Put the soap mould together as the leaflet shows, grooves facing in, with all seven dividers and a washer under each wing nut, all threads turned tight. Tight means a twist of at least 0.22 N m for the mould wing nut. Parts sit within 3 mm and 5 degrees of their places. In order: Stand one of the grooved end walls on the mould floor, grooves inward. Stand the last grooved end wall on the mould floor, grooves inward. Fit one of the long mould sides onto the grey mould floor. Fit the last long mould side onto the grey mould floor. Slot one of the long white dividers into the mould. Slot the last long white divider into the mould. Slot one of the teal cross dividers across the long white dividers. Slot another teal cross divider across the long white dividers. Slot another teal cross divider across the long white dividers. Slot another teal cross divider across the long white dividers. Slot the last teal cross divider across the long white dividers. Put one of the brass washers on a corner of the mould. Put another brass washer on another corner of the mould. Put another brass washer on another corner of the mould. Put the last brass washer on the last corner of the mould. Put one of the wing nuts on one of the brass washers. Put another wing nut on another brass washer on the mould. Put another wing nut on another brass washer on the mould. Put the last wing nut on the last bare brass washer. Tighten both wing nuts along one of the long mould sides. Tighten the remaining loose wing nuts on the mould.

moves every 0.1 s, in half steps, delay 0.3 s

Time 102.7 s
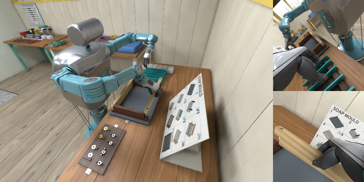C538 R524640413507597523593502462014t515534625i523563627m503562626e453580354 L518634507499600505542496591045t515483625i521424625m504423625e482593573

hold
R497522499497500499500
R496518500496500495500
R496516500496500495500
R496516500495500493500
R496514500495500493500
R494512500497500493500
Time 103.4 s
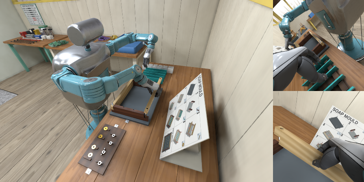C538 R524640413510597521593499462014t515534625i523563627m503562626e453580354 L519634507499600505542496591045t515483625i521424625m504423625e482593573

R496510500497500493500
R496508501495500491500
R496506501495500491500
R496504501497500493500
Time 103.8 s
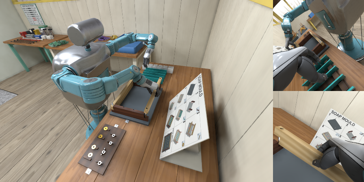C538 R523640413516597519592492462014t514534625i523563627m503563627e452581353 L519634507499600505542496591045t515483625i521424625m504423625e482593573

R496502501497498493500e501498502
R494500502496498491500e497496499
R496494501496500489500
R496492501496500491500
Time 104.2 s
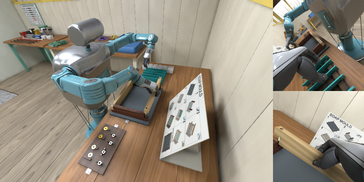C538 R523640413522596517592486462014t514534625i523563627m503563627e453581353 L519634507499600505542496591045t515483625i521424625m504423625e482593573

hold
hold
hold
hold
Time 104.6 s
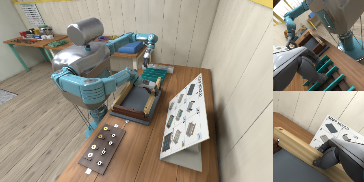C538 R523639413528595514591479463014t512535624i523563627m502564627e452581353 L519634507499600505542496591045t515483625i521424625m504423625e482593573

hold
hold
hold
R499500498
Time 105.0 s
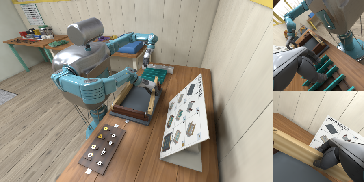C538 R523639413528595514591479464014t511535624i523563627m502564627e452581353 L519634507499600505542496591045t515483625i521424625m504423625e482593573

hold
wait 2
R502510499504504499500
R502518499506508498500
R504524499508510499500
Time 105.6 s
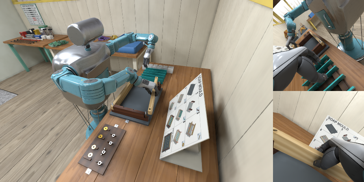C538 R523639413528595514591479464014t511535624i523563627m502564627e452581353 L519634507499600505542496591045t515483625i521424625m504423625e482593573

R504520499508510499500
R502516499
R502510499
R501508497
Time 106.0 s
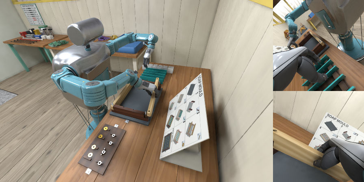C538 R523644413530594517588480457014t511535624i523562627m502565627e453585353 L519634507499600505542496591045t515483625i521424625m504423625e482593573

R501506497
R500502500
R501500504
R499498503
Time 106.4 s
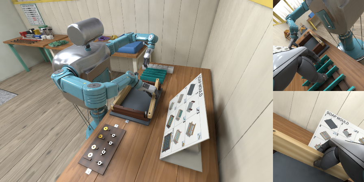C538 R524646413530594518588480456014t510535624i523562627m503565627e453587353 L519634507499600505542496591045t515483625i521424625m504423625e482593573

R496500500
hold
R496500501
R496500501
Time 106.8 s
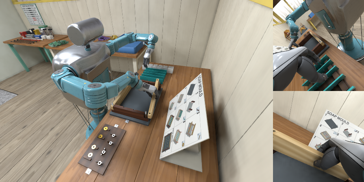C538 R523646413530594518588480456014t510535624i523562627m503565627e453587353 L519634507499600505542496591045t515483625i521424625m504423625e482593573

hold
R500500500
hold
hold
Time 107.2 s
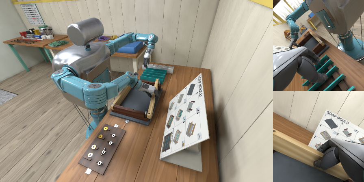C538 R523646413530594518588480456014t510535624i523562627m503565627e453587353 L519634507499600505542496591045t515483625i521424625m504423625e482593573

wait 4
R500496500498504501500e505490507
R500494500496506501500e509488512
R501490502496508501500e509488514
R499490503497508503500
R499490503497508503500
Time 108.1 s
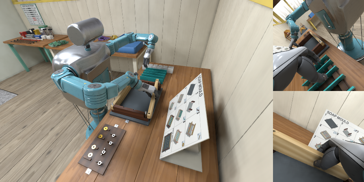C538 R523646413530594516587480454014t510535624i523562627m503565628e454586354 L519634507499600505542496591045t515483625i521424625m504423625e482593573

R499492503494508502500
R499492503494508502500
R499490503496508501500
hold
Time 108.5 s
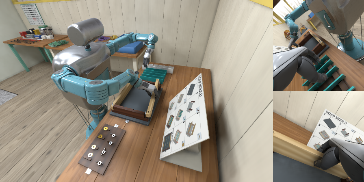C538 R523645413529595513585481451014t509535624i523562627m503565628e456584357 L519634507499600505542496591045t515483625i521424625m504423625e482593573

hold
hold
hold
hold
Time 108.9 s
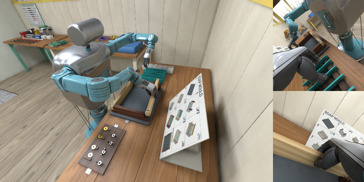C538 R523643414529595509583480447014t509535624i523562627m503566628e457584359 L519634507499600505542496591045t515483625i521424625m504423625e482593573

R503500501500510500500
R503502501500518500500
R503504501500514500500
R502506499
R503506501
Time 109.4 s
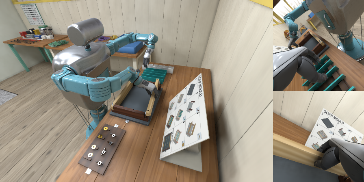C538 R523644414529595508579480443013t507535624i523561627m503566628e458584361 L519634507499600505542496591045t515483625i521424625m504423625e482593573

R503506501
R500504500
R498500494
R497500497
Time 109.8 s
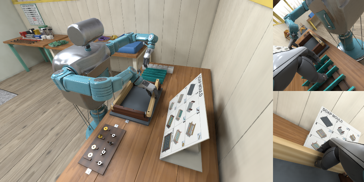C538 R524645414529595507578480441013t507535624i523561627m503566628e459585362 L519634507499600505542496591045t515483625i521424625m504423625e482593573

R498500501
R497500503
R496500501
R496500501
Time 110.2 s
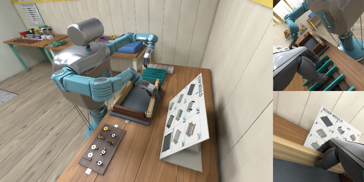C538 R523646414529595507578480441013t507535624i523561627m503566628e459586361 L519634507499600505542496591045t515483625i521424625m504423625e482593573

hold
hold
R500500500
hold
hold
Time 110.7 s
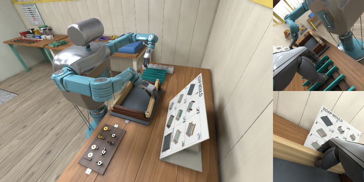C538 R523646414529595507578480441013t507535624i523561627m503566628e459586361 L519634507499600505542496591045t515483625i521424625m504423625e482593573

hold
R500498500
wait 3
R500494500498504501500
R501492502496506501500
R501490502496508501500e508490516
R499490503496508501500e506486517
R501490502496510501500
R501490502496508501500
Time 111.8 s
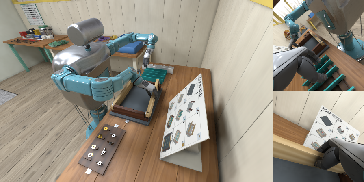C538 R523645414529596505577480439013t506535624i523561627m503567628e460585363 L519634507499600505542496591045t515483625i521424625m504423625e482593573

R498494501499506503500
R500496500
hold
hold
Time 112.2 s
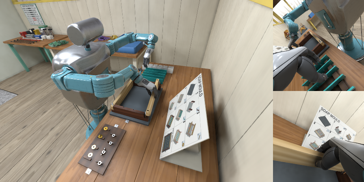C538 R523644414528596501573479435013t505536623i523560627m503567628e461584366 L519634507499600505542496591045t515483625i521424625m504423625e482593573

hold
R503500501499510498500
R503502501501518497500
R504504500502516499500
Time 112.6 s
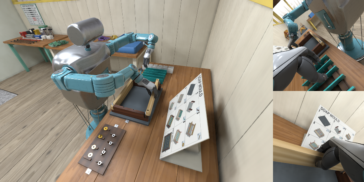C538 R523643414528596501573480435013t505536623i523560627m503567628e461584366 L519634507499600505542496591045t515483625i521424625m504423625e482593573

R504506500500508500500
R503506501
R501506502
R499504498
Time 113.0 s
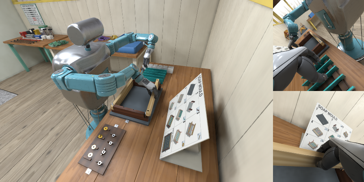C538 R524644414528596500567480428012t503536623i523558626m503568628e463585369 L519634507499600505542496591045t515483625i521424625m504423625e482593573

R499504496
hold
R498504501
R496504501
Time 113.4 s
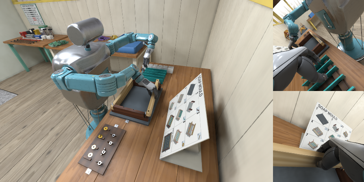C538 R524645414529596499567479428012t503536623i523558626m503568628e463586369 L519634507499600505542496591045t515483625i521424625m504423625e482593573

hold
R494506502
hold
hold
R498506501
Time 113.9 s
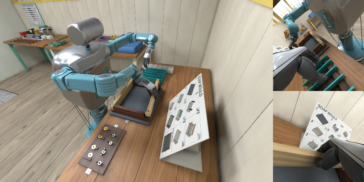C538 R524645414529596499567479428012t503536623i523559626m503568628e463586369 L519634507499600505542496591045t515483625i521424625m504423625e482593573

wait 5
R498504501501504502500
R498500501501508502500
R499498503500510500500
R501494502500510500500
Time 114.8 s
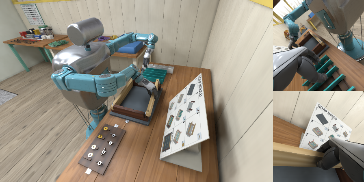C538 R524645414529596499566479428012t503536623i523559626m503568628e463586369 L519634507499600505542496591045t515483625i521424625m504423625e482593573

R501492502500510500500
R501490502498508501500
R498494501498506501500
hold
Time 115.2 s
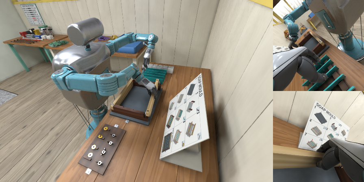C538 R524644415528596497561480424012t501537622i523558626m503568629e464586371 L519634507499600505542496591045t515483625i521424625m504423625e482593573

hold
R500498500
hold
hold
hold
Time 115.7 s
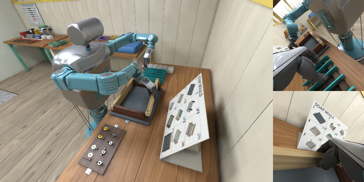C538 R524643415528596496560479423011t501537622i522558626m503569629e464586372 L519634507499600505542496591045t515483625i521424625m504423625e482593573

hold
hold
R498496501
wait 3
R503500501498512501500
R507502502496520501500e512500532
R505504502496516501500
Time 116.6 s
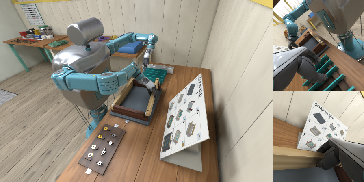C538 R523643415528596496560479423011t501537622i522558626m503569629e464586372 L519634507499600505542496591045t515483625i521424625m504423625e482593573

R503504501
R500506496
R500506496
R502504499
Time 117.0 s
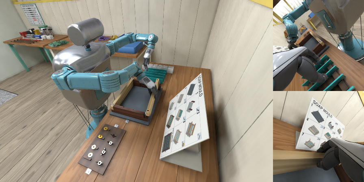C538 R524644415527596492553478418010t499537622i522556626m504569629e466586377 L519634507499600505542496591045t515483625i521424625m504423625e482593573

R503502503
R501500502
R498500501
R496500500
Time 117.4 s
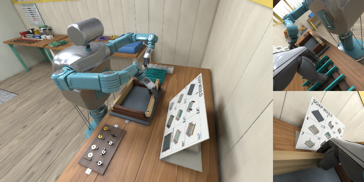C538 R525645415527596492553478418010t499537622i522556625m504569629e466587377 L519634507499600505542496591045t515483625i521424625m504423625e482593573

R496500500
R496500501
R496500501
hold
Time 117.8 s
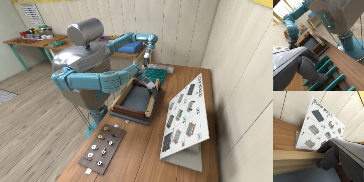C538 R524645415527596492553478418010t499537622i522556625m504569629e466587377 L519634507499600505542496591045t515483625i521424625m504423625e482593573

R500502500
hold
hold
hold
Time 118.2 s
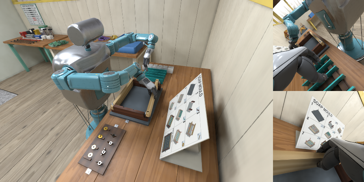C538 R524646415527596492553478418010t499537622i522556625m504569629e466587377 L519634507499600505542496591045t515483625i521424625m504423625e482593573

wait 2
R500496500498506501500
R501492502498508501500
R501490502498510501500
R501490502496510501500
R501490502496510501500
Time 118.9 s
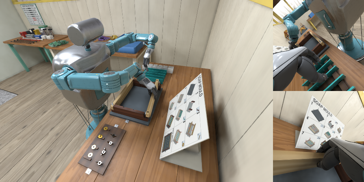C538 R524645415527596491551478417010t498537622i522556625m504569629e466587378 L519634507499600505542496591045t515483625i521424625m504423625e482593573

R501490502496510501500
Re503506507
hold
hold
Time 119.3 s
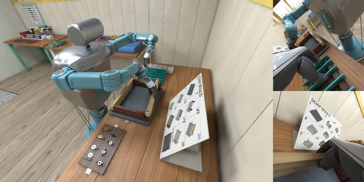C538 R525644415525596488546477414009t497538621i522555625m504569629e467587381 L519634507499600505542496591045t515483625i521424625m504423625e482593573

hold
hold
R502500499496512501500e504516516
R506502500494520502500e506530528
R505506502496516501500
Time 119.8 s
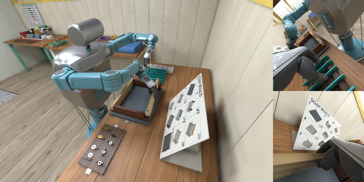C538 R525643415525596487546476414009t497538621i522554625m504569629e467588381 L519634507499600505542496591045t515483625i521424625m504423625e482593573

R504508500498508501500i499493497e504524509
R504508500e501522504
R503506501i499495498e501520502
R499502498
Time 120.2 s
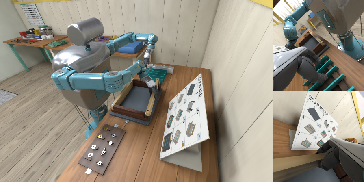C538 R525644415523596483538475411008t495538620i522552624m504569629e468593384 L519634507499600505542496591045t515483625i521424625m504423625e482593573

R498500494t521530489
R499498496
R499500503
hold
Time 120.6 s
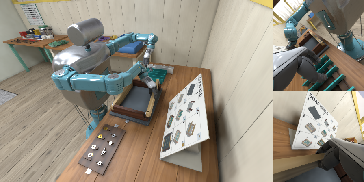C538 R525646415523596483538475411007t495538620i522552624m504569629e468596384 L519634507499600505542496591045t515483625i521424625m504423625e482593573

R499500503
R496500501
hold
hold
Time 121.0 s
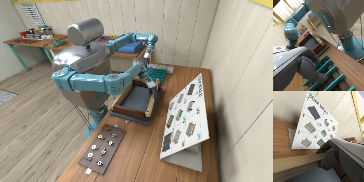C538 R525646415523596483538475411007t495538620i522553624m504569629e468596384 L519634507499600505542496591045t515483625i521424625m504423625e482593573

R498502501
R500502500
hold
hold
hold
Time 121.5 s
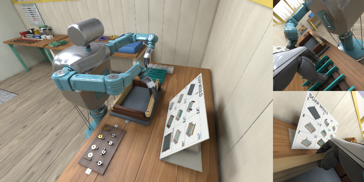C538 R525646415523596483538475411007t495539620i522553624m504569629e468596384 L519634507499600505542496591045t515483625i521424625m504423625e482593573

hold
R498496501498506501500
R501492502498508501500
R501490502498510501500
R500490500496510501500
R500490500496510501500
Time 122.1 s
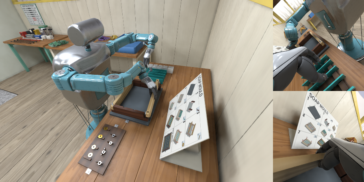C538 R525646415522596482537475411007t495539620i522553624m504569629e468596385 L519634507499600505542496591045t515483625i521424625m504423625e482593573

R500490500498510501500
R500492500498508501500
hold
R498498501
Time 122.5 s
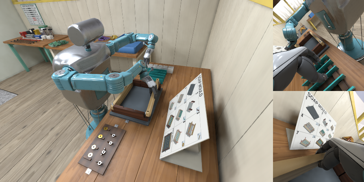C538 R525644415521596480533474409007t494539620i521552624m505569629e469596387 L519634507499600505542496591045t515483625i521424625m504423625e482593573

hold
hold
R502498499498512501500e500490517
R504498499496520501500e504484535
R504500500496516501500
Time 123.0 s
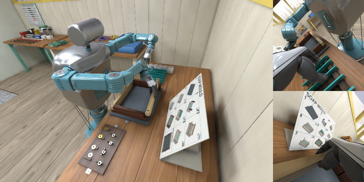C538 R526644415520596479532473409007t494539620i521552624m505569629e469596388 L519634507499600505542496591045t515483625i521424625m504423625e482593573

R502506499i499494498
R503508501i499493497
R503506501i499492496
R502504499i499491496
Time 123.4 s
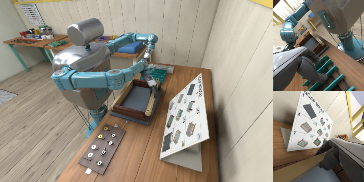C538 R526644415518595476525472407005t492539619i521550623m505569629e469594392 L519634507499600505542496591045t515483625i521424625m504423625e482593573

R498502494t524528491i499492497
Ri500493497
R498500501498504501500
hold
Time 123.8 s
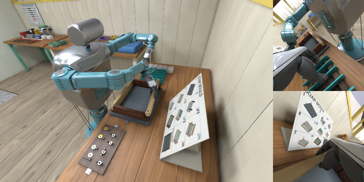C538 R526645415518595476525472407004t492539619i521548623m505569629e469595392 L519634507499600505542496591045t515483625i521424625m504423625e482593573

R497500503
R494500502
R494502502
R496502501
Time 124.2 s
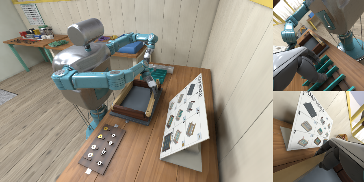C538 R526646415518595475524472407004t492539620i522547623m505569629e470595392 L519634507499600505542496591045t515483625i521424625m504423625e482593573

R498502501
hold
hold
hold
hold
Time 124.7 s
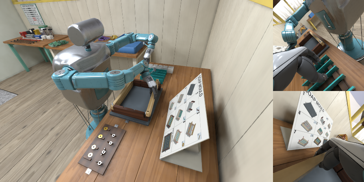C538 R526646415518595475524472407004t492539619i522547623m505569629e470595392 L519634507499600505542496591045t515483625i521424625m504423625e482593573

hold
R498500501500496500500
R496500501500488500500e497508480
R496498500500484500500
R497498499498482501500
R498498501498482501500
R498498501500482500500e494504472
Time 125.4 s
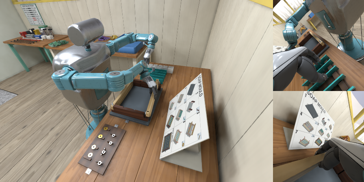C538 R525646415520595478532472409005t493539620i522548623m505569629e469596389 L519634507499600505542496591045t515483625i521424625m504423625e482593573

R498496501500482500500e493514471
R497498499500482500500
Ri497489495
R500498500498496501500t519530489
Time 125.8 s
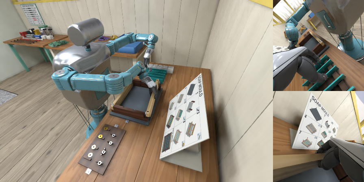C538 R525646415523595480544472415007t496538621i523551624m504569629e468597383 L519634507499600505542496591045t515483625i521424625m504423625e482593573

hold
Rt519531488i498487494
hold
hold
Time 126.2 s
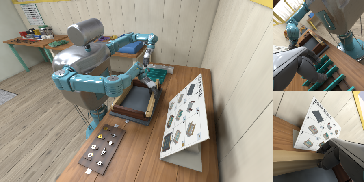C538 R525645415524595481549471418008t496537621i522552625m503568629e468597382 L519634507499600505542496591045t515483625i521424625m504423625e482593573

R498498501500492500500
R497498499500482500500
R497498499500478500500
R497498499500476500500
R497498499500476500500
R497498499500478500500
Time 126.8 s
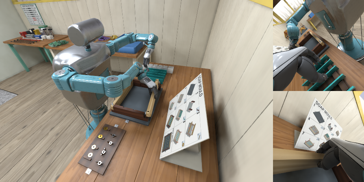C538 R525645415525595483555471422008t496537621i523552625m503568629e467596378 L519634507499600505542496591045t515483625i521424625m504423625e482593573

R497498499500478500500
R497498499498476501500
R497498499498476501500
R497500499500478500500e488488473
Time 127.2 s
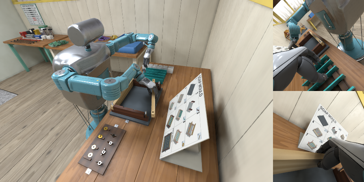C538 R525645415528595488567472432008t496537621i523552625m503568629e465595372 L519634507499600505542496591045t515483625i521424625m504423625e482593573

R497498499500478500500
R497498499500480500500
R497498499500486500500
hold
